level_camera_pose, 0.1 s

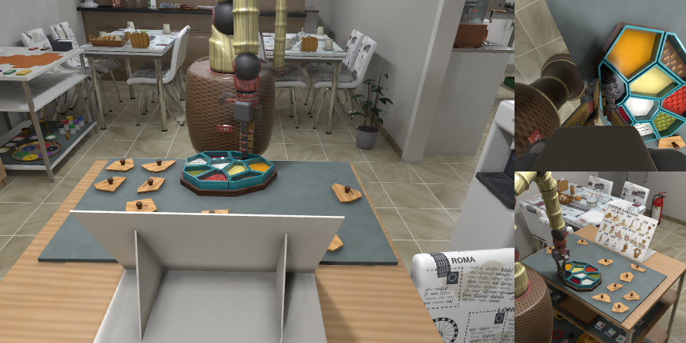R -24 535 1100, 0 100 0, -29 0 -96, 3. Base. Camera 599, 1 48 87, 100 -3 0
R494634525500600500471500404003 B500500500

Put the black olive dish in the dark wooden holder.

R494634525500600500470500405013
